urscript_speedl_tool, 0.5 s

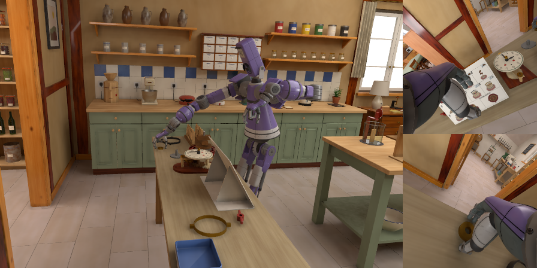R -282 764 2262, 0 100 0, -100 0 -4, 60, tips 15 9 125, 23 84 125, 7 84 126, -10 41 66. L 309 408 1738, 0 100 0, 96 0 26, 56, tips 15 -11 125, 24 -83 126, 6 -82 125, -10 -40 66. Base. Camera 779, 1 27 96, 100 -5 0

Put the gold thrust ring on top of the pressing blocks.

speedl(in_tool([0.000, 0.000, 0.000, 0.00, 0.00, 0.00]), a=5) # right
rq_move(128) # right
set_thumb([0.001, 0.013, 0.000]) # right
set_index([0.000, -0.015, 0.002]) # right
set_middle([-0.001, -0.016, 0.000]) # right
set_ring([0.000, 0.000, 0.000]) # right
speedl(in_tool([0.000, 0.000, 0.000, 0.00, 0.00, 0.00]), a=5) # left
rq_move(105) # left
set_thumb([0.000, 0.000, 0.000]) # left
set_index([0.000, 0.000, 0.000]) # left
set_middle([0.000, 0.000, 0.000]) # left
set_ring([0.000, 0.000, 0.000]) # left
set_base([0.000, 0.000, 0.000])
